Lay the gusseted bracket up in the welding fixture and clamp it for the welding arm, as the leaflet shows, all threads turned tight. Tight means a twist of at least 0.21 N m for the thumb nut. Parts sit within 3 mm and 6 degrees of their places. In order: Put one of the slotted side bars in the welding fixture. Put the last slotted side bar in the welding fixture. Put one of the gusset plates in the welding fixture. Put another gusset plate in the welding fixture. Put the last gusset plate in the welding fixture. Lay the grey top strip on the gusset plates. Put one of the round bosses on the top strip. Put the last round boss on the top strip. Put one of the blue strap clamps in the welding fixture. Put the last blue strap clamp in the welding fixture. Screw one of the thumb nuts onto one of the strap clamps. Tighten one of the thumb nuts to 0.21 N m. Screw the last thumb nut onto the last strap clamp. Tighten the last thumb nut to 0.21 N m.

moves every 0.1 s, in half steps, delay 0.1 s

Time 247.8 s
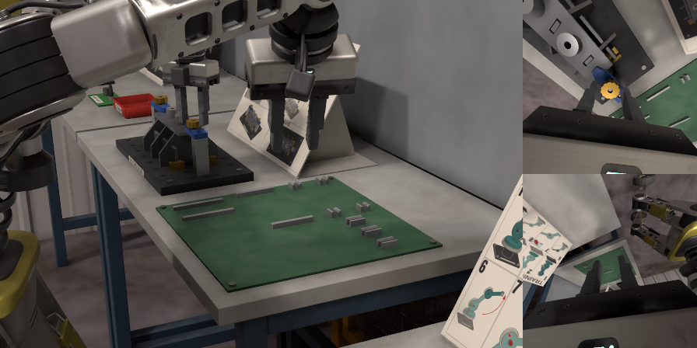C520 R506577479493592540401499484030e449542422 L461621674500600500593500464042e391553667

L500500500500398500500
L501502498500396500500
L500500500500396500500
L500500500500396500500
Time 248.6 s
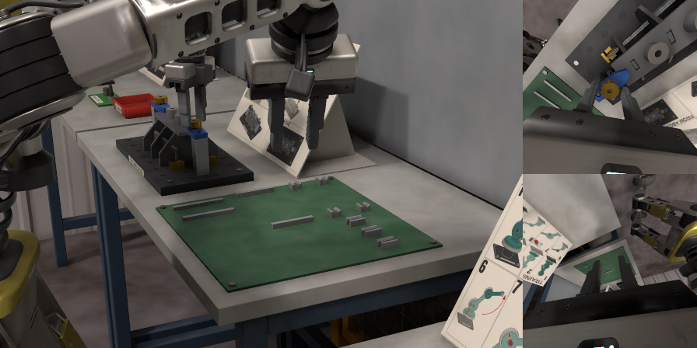C520 R506577479493592540401499484030e449542422 L461621674500600500543500590042e391553667

L500500500500396500500e500500500
L500500500501396498500
L500500500501398498500
L500500500500398500500
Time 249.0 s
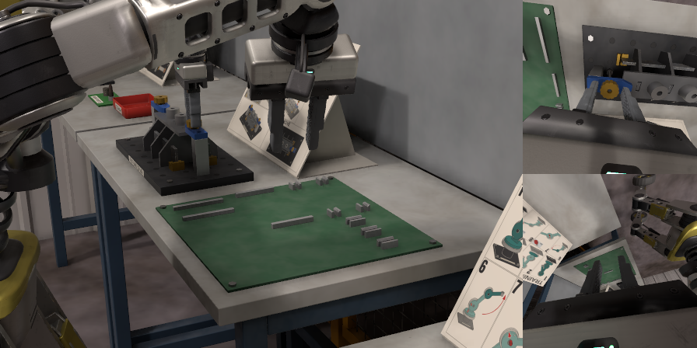C520 R506577479493592540401499484030e449542422 L461622674501600500465500594042e391552667

L500500500500396500500e504504501
L500500500500396500500
L501500498498396499500
L500500500498396499500
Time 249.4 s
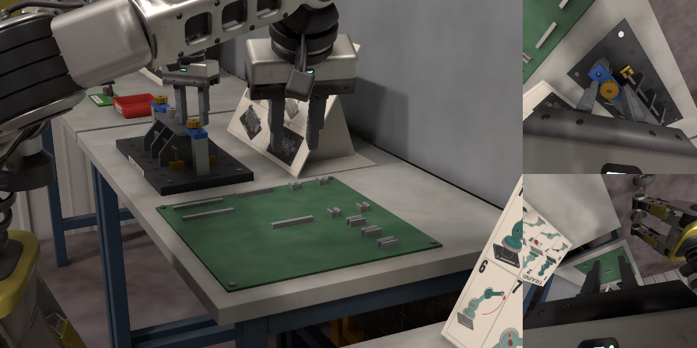C520 R506577479493592540401499484030e449542422 L461621674501600500405501532042e391552667

L500500500500396500500
L500500500500396500500
L500500500500396500500e502502501
L500500500500404500500
